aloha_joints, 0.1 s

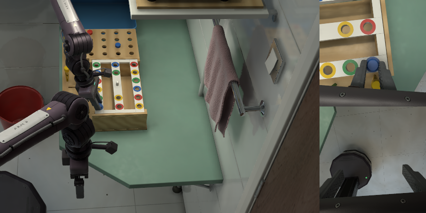R joints 139 61 -133 117 -82 20 138, 421 -309 1062, 0 0 -100, 0 -100 0, 110. L joints 87 41 -114 109 -54 -26 142, 483 134 854, 33 -6 -94, -18 -98 0, 21. Torso joints 760. Base. Camera 446 -1114 2317, 14 64 -76, 99 -10 9
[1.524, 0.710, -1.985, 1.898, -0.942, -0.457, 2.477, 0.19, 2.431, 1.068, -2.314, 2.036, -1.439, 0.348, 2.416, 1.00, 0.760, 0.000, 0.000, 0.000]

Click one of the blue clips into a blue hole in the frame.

[1.526, 0.711, -1.984, 1.903, -0.945, -0.460, 2.480, 0.00, 2.433, 1.071, -2.313, 2.040, -1.440, 0.347, 2.417, 1.00, 0.760, 0.000, 0.000, 0.000]
